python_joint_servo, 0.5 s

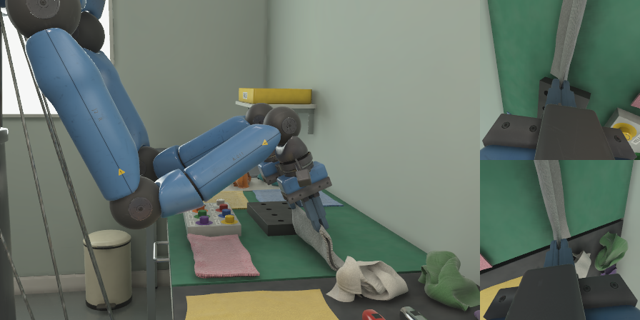R joints -9 17 105 -4 -100 -82, 590 -147 898, 39 -1 -92, 92 0 39, 5. L joints -23 21 99 -9 -98 -70, 592 40 898, 39 0 -92, -92 0 -39, 5. Torso joints 639. Base. Camera 246 -1070 1181, 18 97 -15, 98 -18 1
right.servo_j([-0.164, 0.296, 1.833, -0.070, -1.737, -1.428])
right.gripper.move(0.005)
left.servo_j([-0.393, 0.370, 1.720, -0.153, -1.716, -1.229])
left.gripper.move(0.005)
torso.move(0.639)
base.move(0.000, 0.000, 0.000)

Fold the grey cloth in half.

right.servo_j([-0.196, 0.072, 1.986, -0.110, -1.506, -1.394])
right.gripper.move(0.000)
left.servo_j([-0.462, 0.161, 1.870, -0.242, -1.517, -1.161])
left.gripper.move(0.000)
